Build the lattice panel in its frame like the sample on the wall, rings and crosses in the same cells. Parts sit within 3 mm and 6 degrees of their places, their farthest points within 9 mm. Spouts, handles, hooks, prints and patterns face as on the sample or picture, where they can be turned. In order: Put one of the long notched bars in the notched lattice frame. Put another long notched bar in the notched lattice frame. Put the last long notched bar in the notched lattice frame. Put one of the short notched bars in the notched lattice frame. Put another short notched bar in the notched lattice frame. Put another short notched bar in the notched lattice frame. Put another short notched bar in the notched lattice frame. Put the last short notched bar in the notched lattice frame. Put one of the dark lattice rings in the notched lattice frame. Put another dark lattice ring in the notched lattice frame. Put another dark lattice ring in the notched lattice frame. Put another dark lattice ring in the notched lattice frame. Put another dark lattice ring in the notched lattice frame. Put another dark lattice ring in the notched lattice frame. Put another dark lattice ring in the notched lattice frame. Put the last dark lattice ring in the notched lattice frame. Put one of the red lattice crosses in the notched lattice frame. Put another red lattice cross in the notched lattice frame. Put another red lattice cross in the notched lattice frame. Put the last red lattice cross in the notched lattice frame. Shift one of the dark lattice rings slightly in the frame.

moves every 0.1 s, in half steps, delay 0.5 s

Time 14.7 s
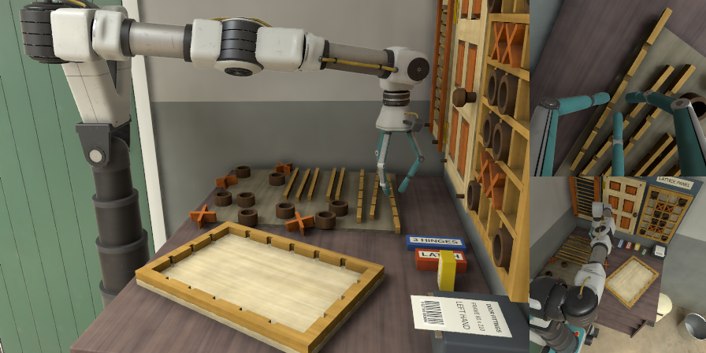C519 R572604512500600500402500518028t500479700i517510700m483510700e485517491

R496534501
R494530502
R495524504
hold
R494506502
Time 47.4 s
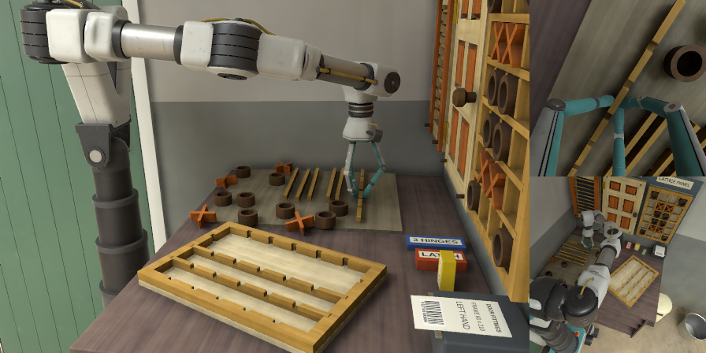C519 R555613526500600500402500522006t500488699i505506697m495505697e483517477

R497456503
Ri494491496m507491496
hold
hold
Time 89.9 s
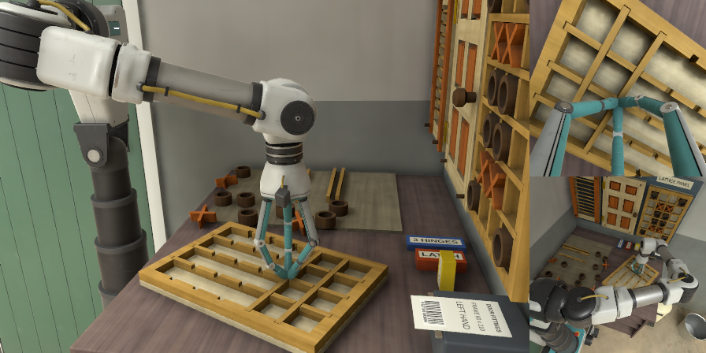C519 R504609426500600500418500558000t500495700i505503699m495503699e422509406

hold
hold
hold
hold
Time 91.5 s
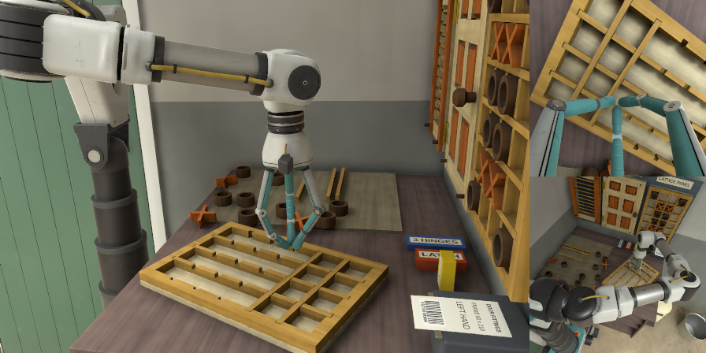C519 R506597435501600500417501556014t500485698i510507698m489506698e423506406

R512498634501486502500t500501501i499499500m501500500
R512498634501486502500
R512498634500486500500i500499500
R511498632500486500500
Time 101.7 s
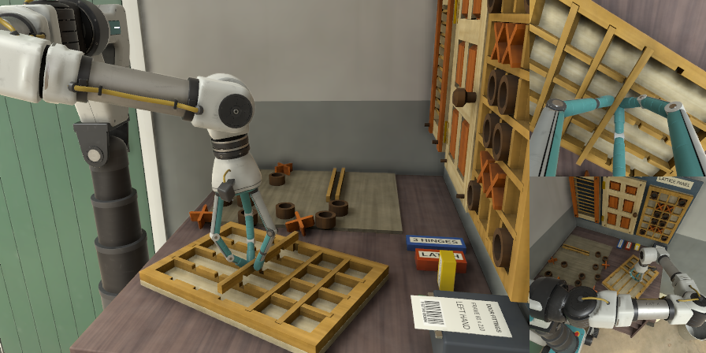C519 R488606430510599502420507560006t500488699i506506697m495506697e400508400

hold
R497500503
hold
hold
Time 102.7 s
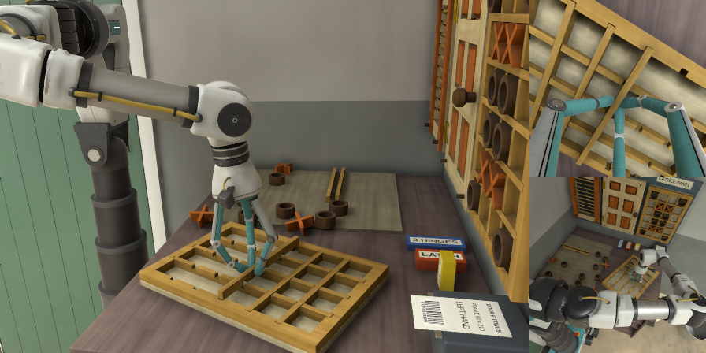C519 R489609430511599503421507560005t500488699i505506697m495506697e401509401

R498502501
R498504501
R498506501
R497506503
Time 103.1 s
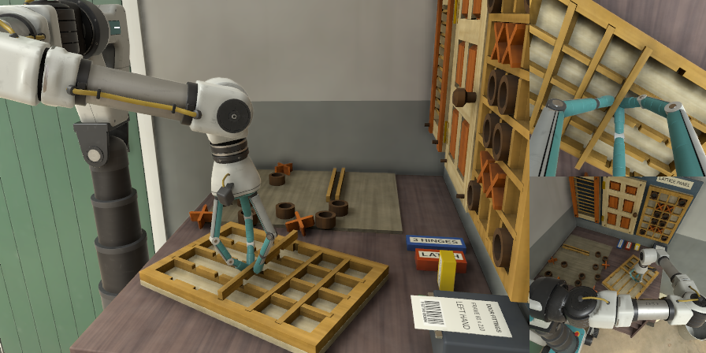C519 R488607430511599503420507560006t500488699i506506697m495506697e400508400

R497504503
hold
hold
R497492503
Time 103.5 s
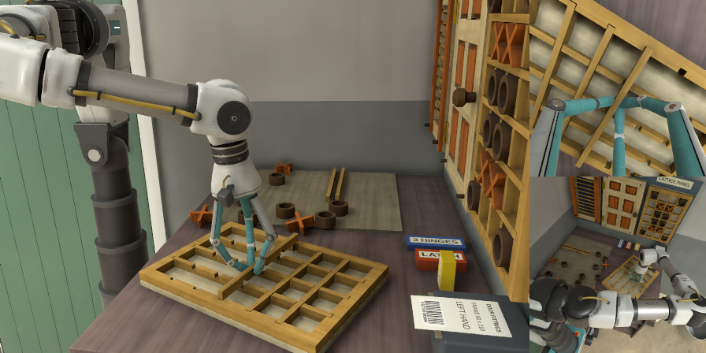C519 R488608430511599503420507560006t500488699i505506697m495506698e400508400

R497486503
R497484503499500498500
R497488503497500497500
hold
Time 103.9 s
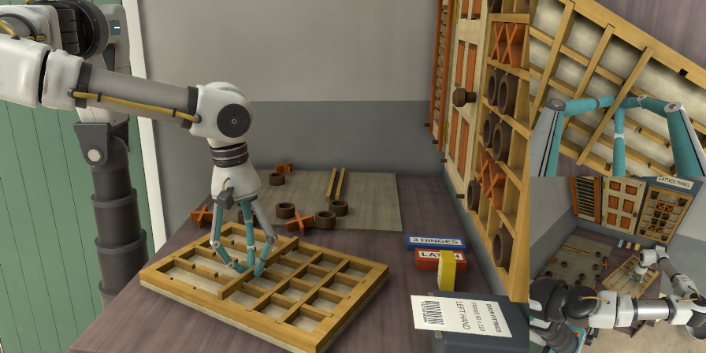C519 R488609430511599503421507560005t500488699i505506697m495506698e400509401

R497498503
R498502501
R498506501
R497506503
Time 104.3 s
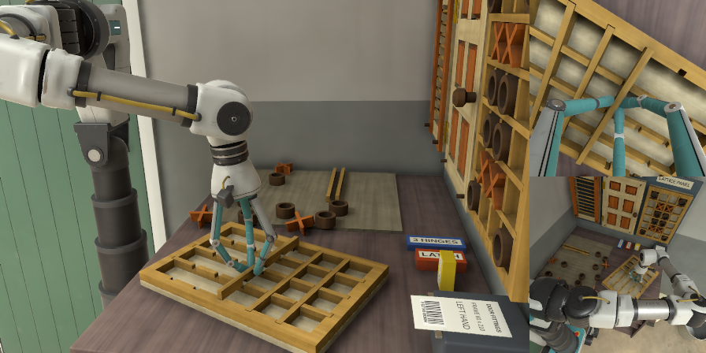C519 R488608429511599502420507560006t500488699i505506697m495506698e400509400

R498506504
hold
Rm508493497
hold
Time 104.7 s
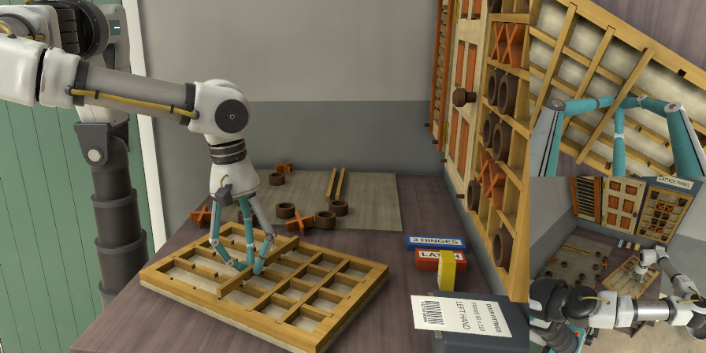C519 R488608429512599501421509560006t500488699i505506697m495506698e399508400

hold
R498498501
hold
hold
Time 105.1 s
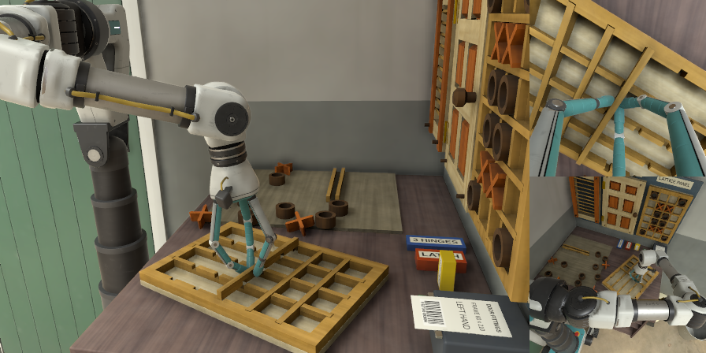C519 R488609429512599501421509560005t500488699i505506697m495506698e400509400

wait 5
Rt500510497m507493496
Rt500506498i497496499m503495498
Rt500500499i504500501m496499500
Rt500496501i508502502m492502502
Ri509502502m491502502
R500496503t500497501i508502502m492502502
Rt500497500m495502500
R497494505t500497500i503502500
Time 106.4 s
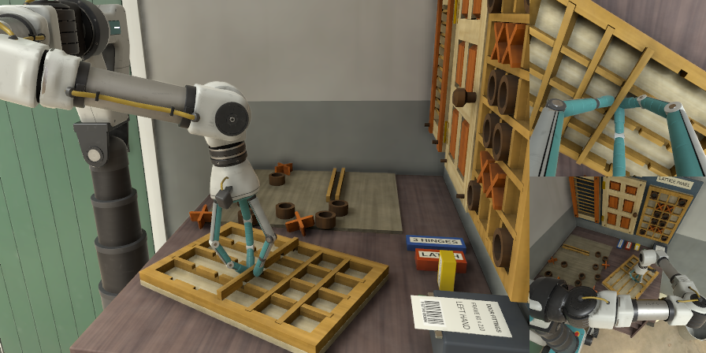C519 R488609429512599502421508560006t500488699i505506697m495506698e400509400

R495492504
R495482504
R499472506498500504500
R513466516499500511500
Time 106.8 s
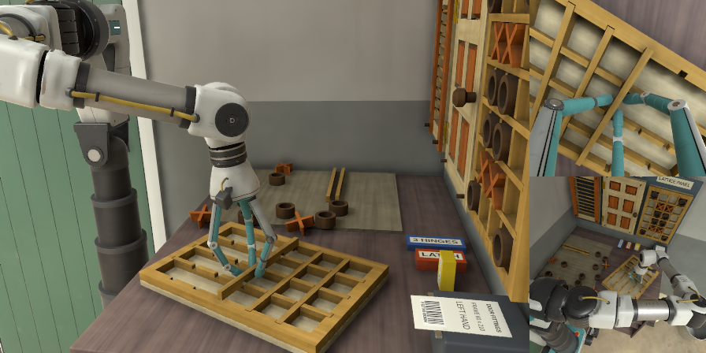C519 R488609429512599501421508560018t500484700i513508699m487508699e400509400

R528470526497500518500t500504500i497498500m503499500
R535480531497500518500t500505500i496497500m504498500
R530490527498500514500t500505500i496497500
R517496517t500505500i495498500m504498500
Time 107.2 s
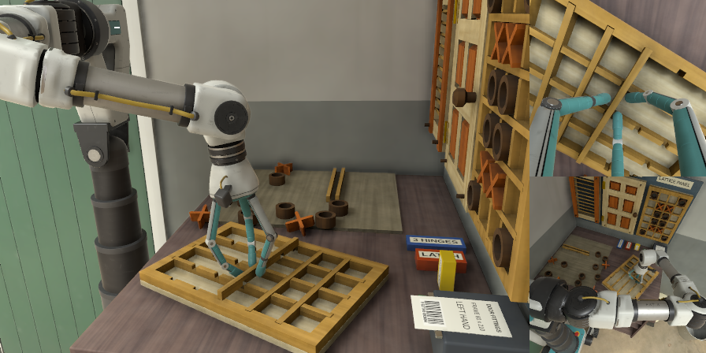C519 R488608429512599501421509560025t500481700i517510700m483509699e399509400

R503498507500500503500t500505500i495498500m504498500
Rt500505500i495498500m504498500
Rt500505500i496497500m504498500
Rt500505500i496497500m504498500
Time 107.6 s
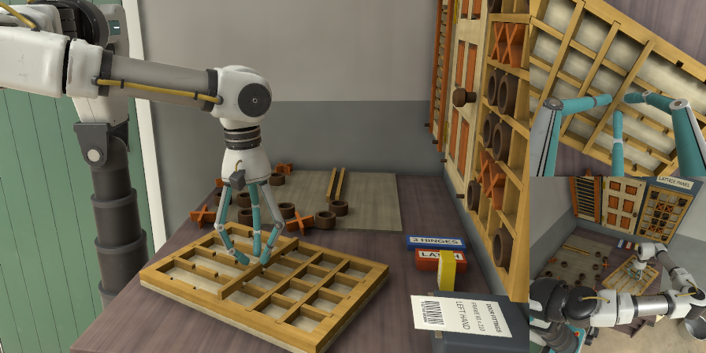C519 R491603432503600500420503560020t500485700i515508700m486508699e408508402

R500498503t500505500i496497500m504498500
R500502503i496497500m504497500
R500506503m504497500
R498510504t500505499i495497498m503497499
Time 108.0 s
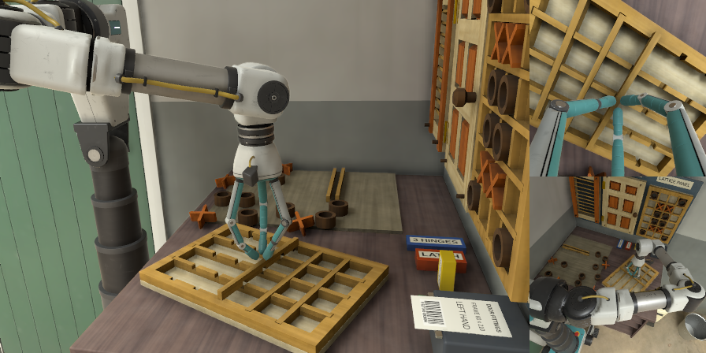C519 R493603434500600500420500560008t500491700i509505700m490506699e413508403

R498510504t500507497i492495496m506496497
R497512503
R498512501
R498516501
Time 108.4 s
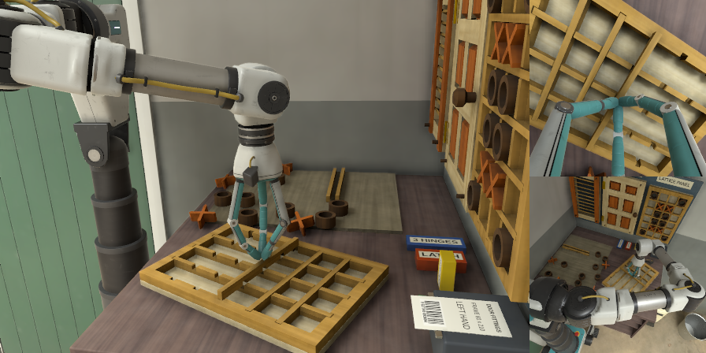C519 R493603434500600500420500560000t500495700i506504700m494504700e413508403

R498514501
R497512503t500506498i493496498
R497512503i494496498
R498516501
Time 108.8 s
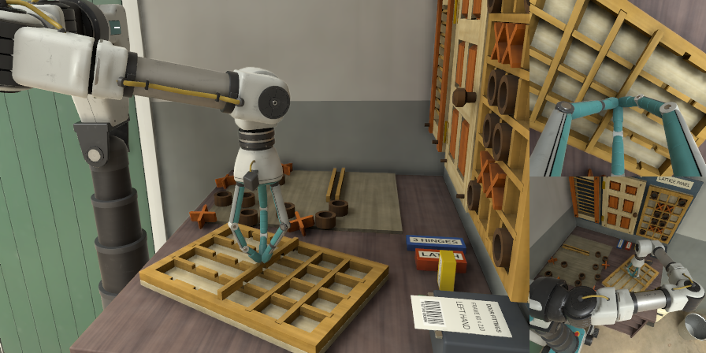C519 R493605435500600500420500560000t500496700i505503700m495503700e414508403

R498520501t500506498
R498518501i494497498
R497520503t500505498
R498524501t500511495i487493495m512493495
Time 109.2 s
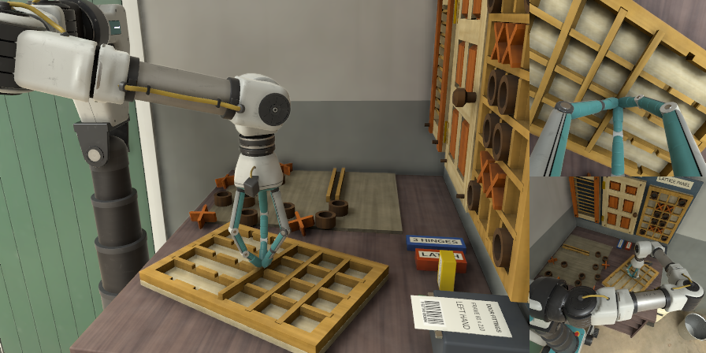C519 R493607434500600500420500560000t500496700i504503699m495503699e414509403

R498528501t500518492i477487490m521487490
R498532501t500522490i473485487m525485487
R497536500t500522491
R494540499t500522491i473484488m524484488
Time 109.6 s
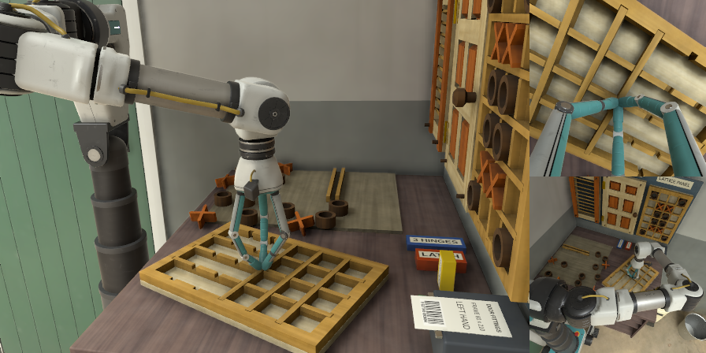C519 R493609434500600500420500560000t500496700i505503699m495503699e414510403

R502500499500500500500m524484489
hold
hold
Rt500521491
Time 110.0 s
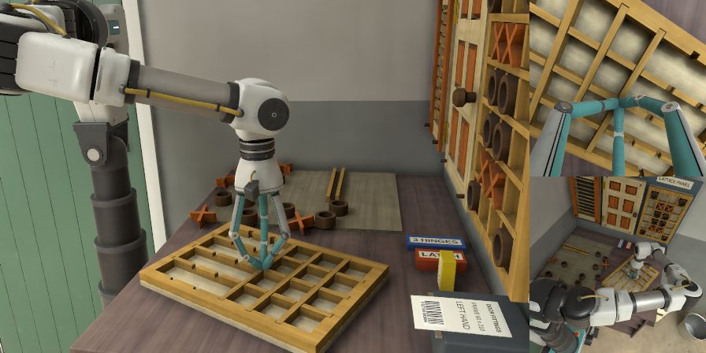C519 R494609435501600500420501560000t500497699i504503697m497504697e415510403

hold
Rm525484487
hold
R498490501t500515494i481488491m518488492
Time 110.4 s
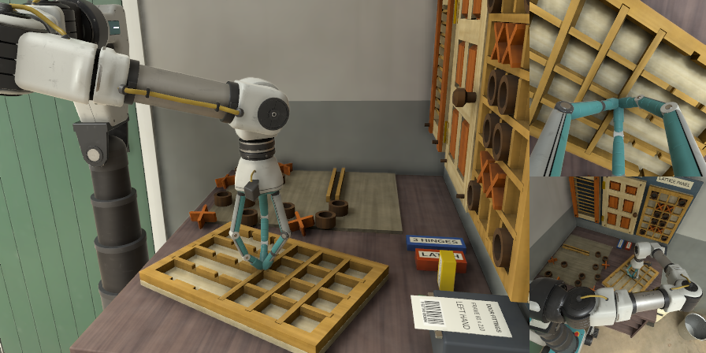C519 R494609434501600500420500560000t500497699i504504698m496504698e414510403

R500474503t500508497i488492496m510493496
R505448519500498500500t500504498i492495497m506495497
R513426538t500494499i502501499m498500499
R528430570500494500500t500487500i510506500m490505500
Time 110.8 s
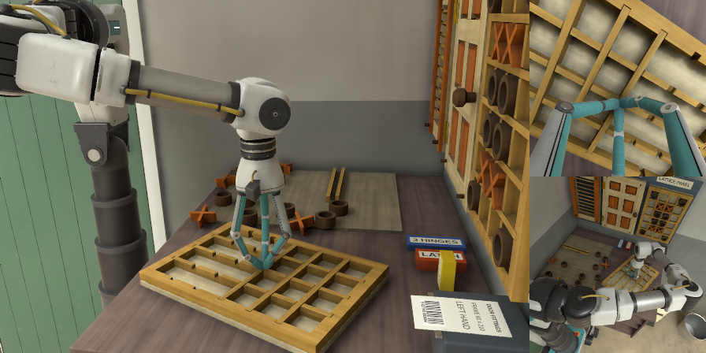C519 R494609434501600500420500560000t500498699i504504699m496504699e414510403

R542448597500492500500t500487501i511507501m490506501
R550472616498490501500t500491501e590488533
R552486622498490501500t500497500i503501500
R552494622500488500500m499500500
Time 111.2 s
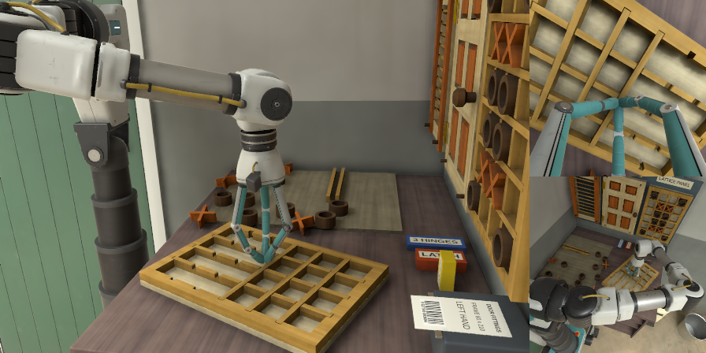C519 R495604436501600500420500560000t500496699i505503699m495504699e414509403

R552498622500486500500t500501500
R552498622500486500500
R553498624500486500500t500501500i499499500m500499500
R553498624502486499500
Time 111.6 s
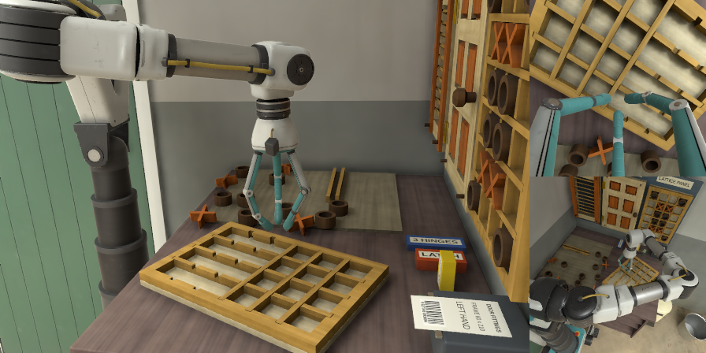C519 R502596452500600500417500556023t500482700i515510700m485509700e425507407

R552498622502484499500e583504575
R552498622502484499500e579504580
R552498622499484498500e577504587
R550500624499486498500e575506594
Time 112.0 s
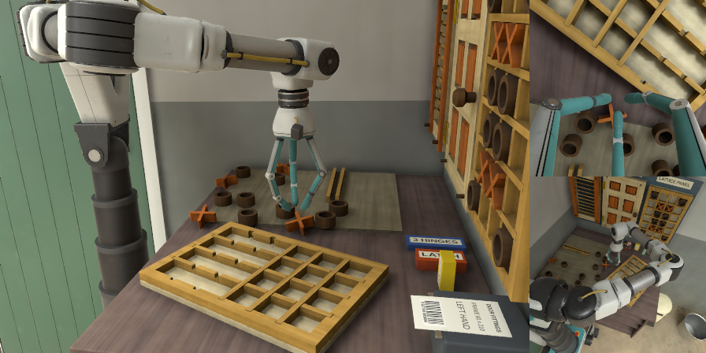C519 R512595474500600499413500549023t500482699i515509699m485509700e443507416

R552496622499486498500
R552496622502486499500
R552496622502486499500
R552500622502488499500
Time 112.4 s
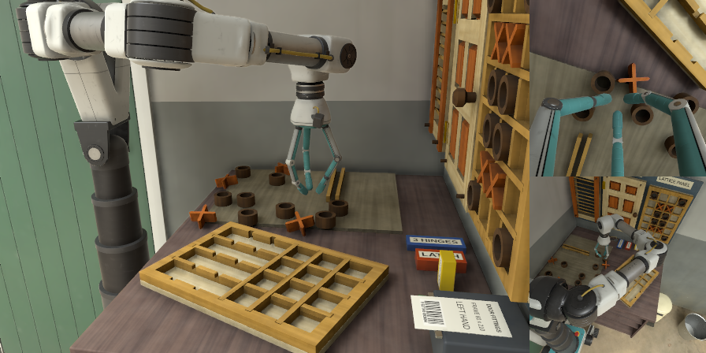C519 R522595495500600500408500540021t500483699i514508699m485508700e460507430

R552502622499490498500
R547516613499490498500
R542530600500492497500
R528542570502494499500
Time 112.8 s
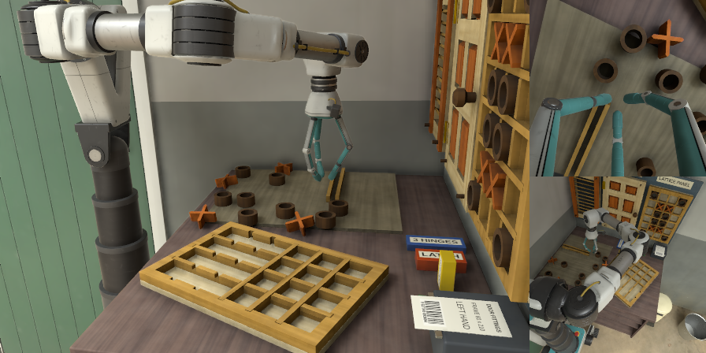C519 R531595514500600499406500533021t500483699i514508699m485508700e473508449

R514542537
R504532512
hold
R498502501
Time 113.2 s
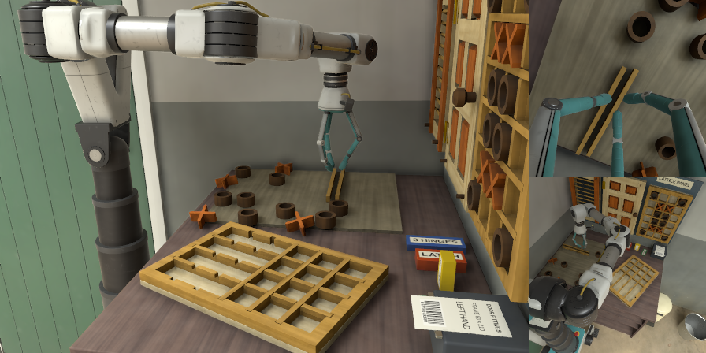C519 R541597538499600499403499525021t500483699i514508699m485508700e482510470

hold
hold
R498510504499498498500
R498520504
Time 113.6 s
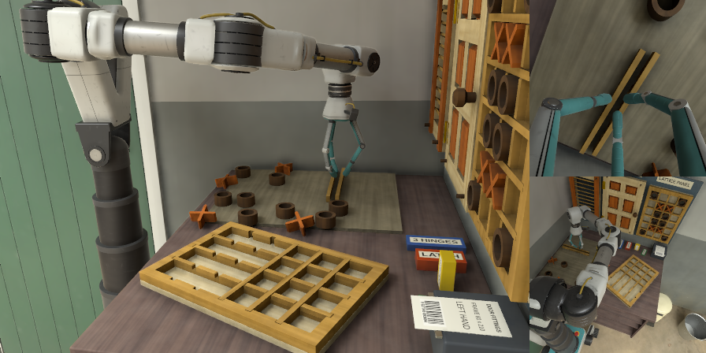C519 R545604544499600500403499524021t500483699i514508699m485508700e484515481

R498530504
R498530501
R498528501
R498522501
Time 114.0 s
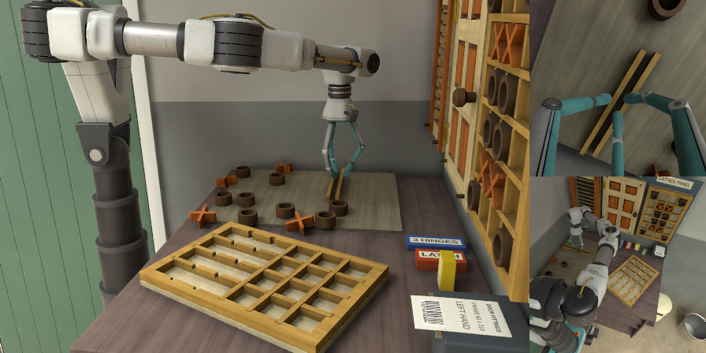C519 R545604544500600500403500524021t500483699i514508699m485508700e484516481

R497514503
hold
hold
Rt500502500i498499500m503499500
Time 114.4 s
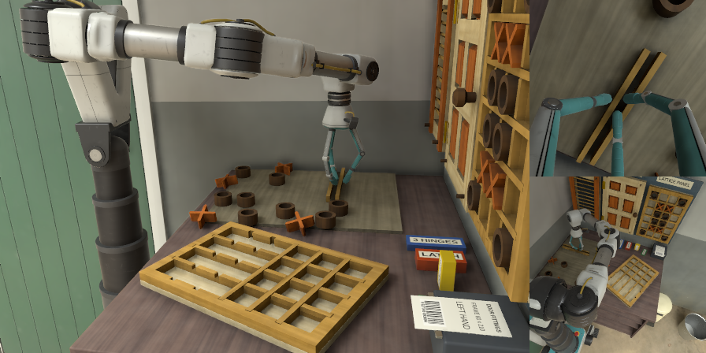C519 R545609545500600500403500523021t500483699i514508699m485508700e484518482

Rt500505500i496498500m505498500
Ri496498500
Rt500501500i499500500m501500500
Rt500503499i495497498m505497498
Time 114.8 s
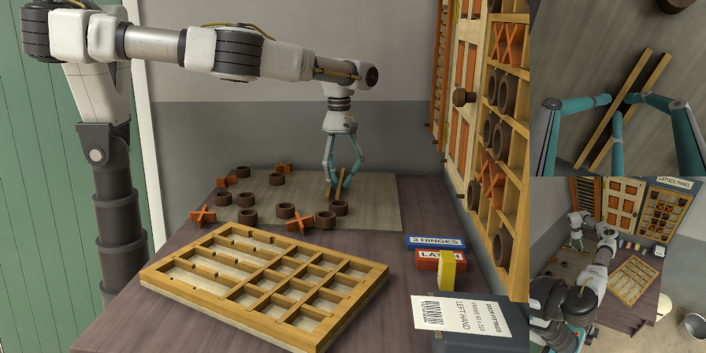C519 R545612545500600500403500523021t500483699i514508699m485508700e484520482

Rt500508497i490494496m510494496
R498496501t500510496i487492494m513492494
R498482501t500510496i491493496m509493496
R498464501t500512496i494492497m507492497
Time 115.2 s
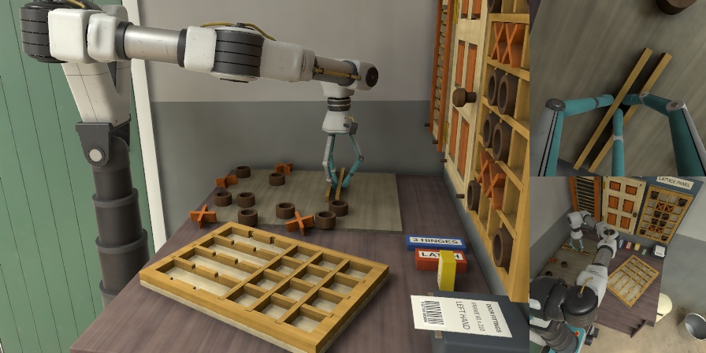C519 R545612545500600500403500523014t500486700i511507700m489507700e484520482

R498440504m506492498
R498424504t500511497
R498420504t500510497
R497432503i495491498m505491497
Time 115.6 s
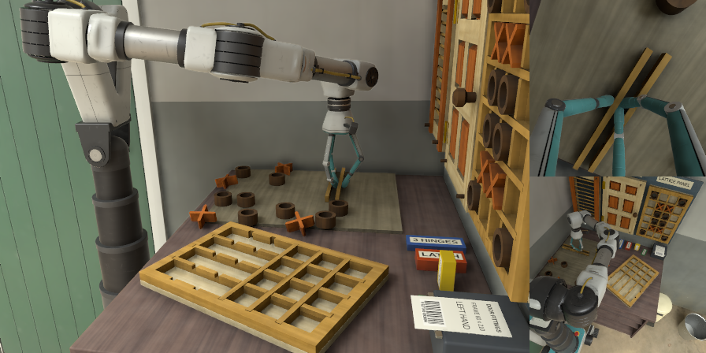C519 R545612545500600500403500523006t500487699i505505697m495505697e484520482

R497456503i492493497m509493496
R498478501
hold
hold
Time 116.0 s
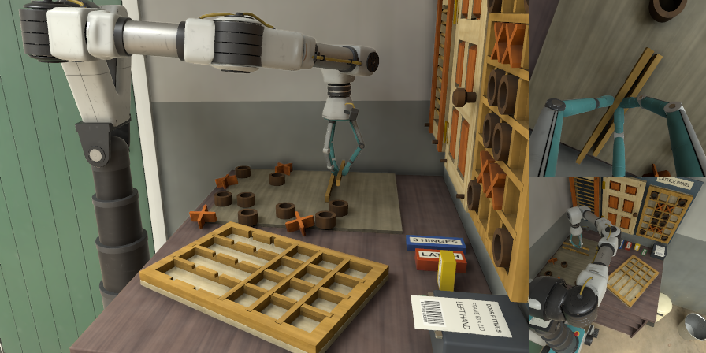C519 R545602545500600500403501523006t500488699i505505697m495505698e484515481

hold
hold
hold
R498500501
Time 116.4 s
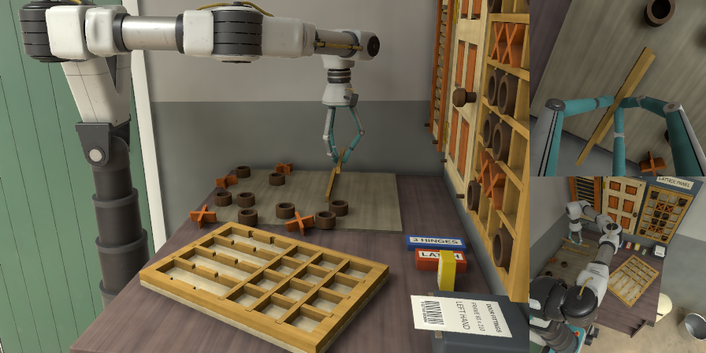C519 R545595545500600500403500523005t500487699i505505698m495505698e484511480

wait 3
R490484490
R479470473502502499500
R462464446502504499500i492493496m508492496
R446470420502508499500
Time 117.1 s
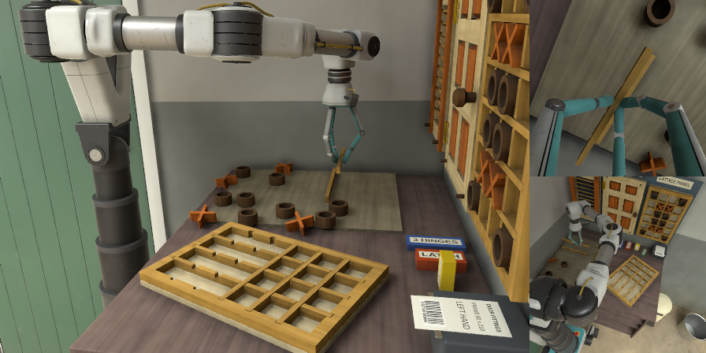C519 R545595544500600500403500523005t500487699i505505698m495505698e484511480

R434480402500510497500
R429490393500510497500
R425496391500510500500e443488381
R428498391500512500500
R427498392500512500500
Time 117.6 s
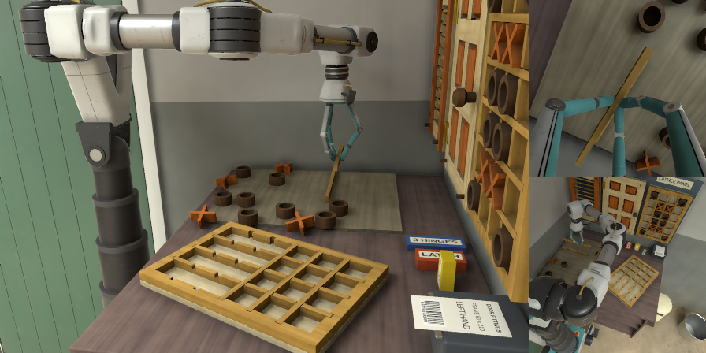C519 R543592542501600500403501523005t500487699i505505698m495505698e483508473

R427498392502514499500
R427498392502514499500
R428498391502514499500
R428498391500514500500
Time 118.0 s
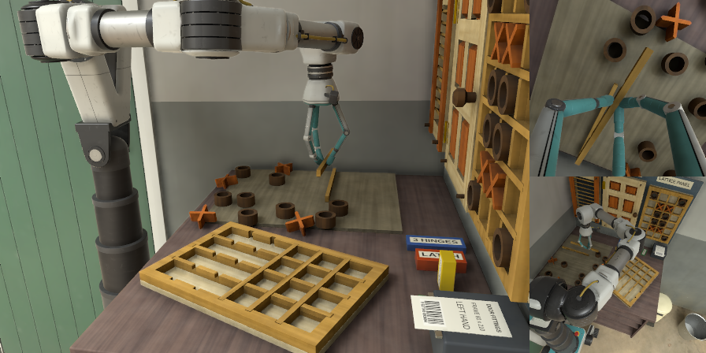C519 R530589521503600501405503530005t500487699i505505698m495505698e474506451

R428498391500514500500e392498413
R427498392502514499500
R427498392500514497500
R425498391500514497500
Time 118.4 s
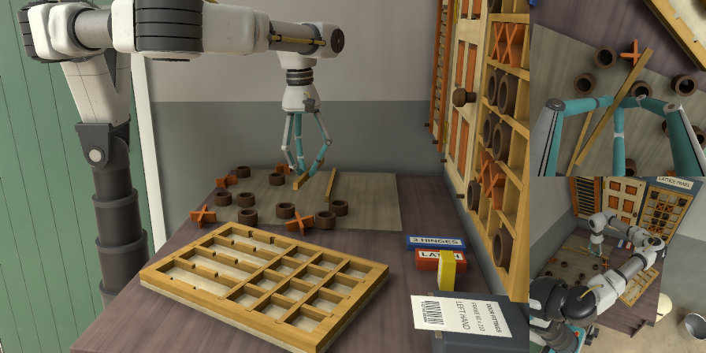C519 R517589501505600501407504538005t500487699i505505698m495505698e460505431

R428496391502514499500
R428496391502514499500
R428500391500512500500
R428510394500510500500
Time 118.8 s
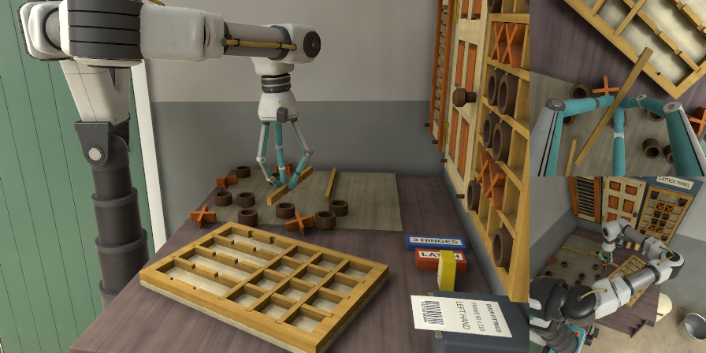C519 R505589481506600502411504546005t500487699i505505698m495505698e441504415

R432524399500510500500
R442548415502508499500
R457566437499508498500
R474568464
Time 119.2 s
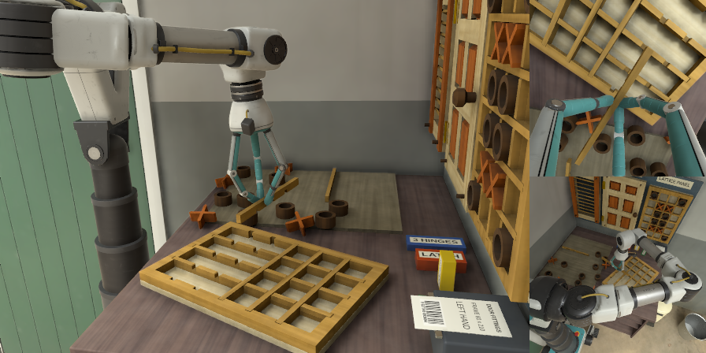C519 R492589461508600503416505553005t500487699i505505698m495505698e418505404

R489554486
R497530497500500500500
R498512501
hold
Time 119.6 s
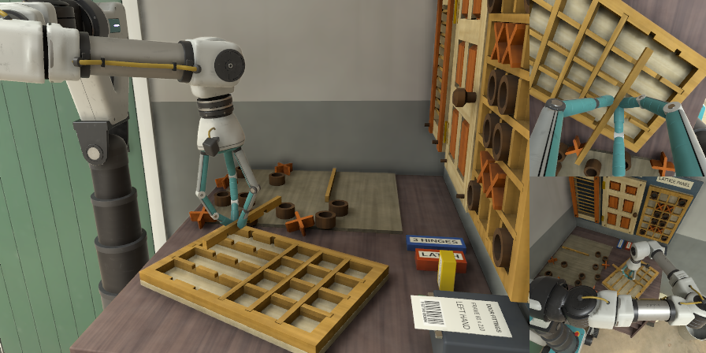C519 R480594443509600503419505558005t500487699i505505698m495505698e396506400

hold
hold
R497502505
R497506505499500498500
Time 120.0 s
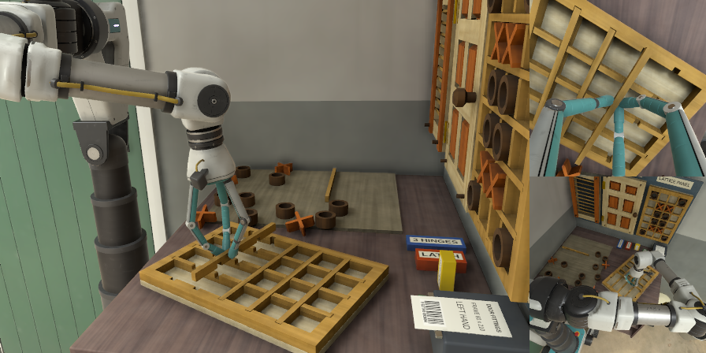C519 R477604438509600502420506560005t500487699i505505698m495505698e393508400

R497510505
R498512504
R498510504
R500508503
R500506503
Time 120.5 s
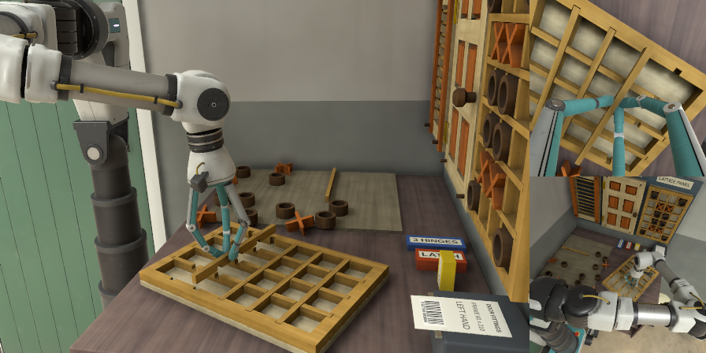C519 R477605438509600503420506560005t500487699i505505698m495505698e393508400

R498506504
hold
hold
hold
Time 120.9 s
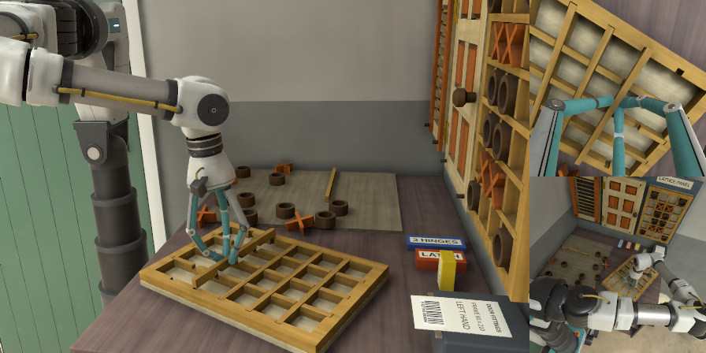C519 R477607438509600502420506560005t500487699i505505698m495505698e393508400

Rt500508497i494495497m506495497
Rt500503499i498498499m502498499
Rt500499500i501500500m499500500
Rt500499500i501501500m499501500
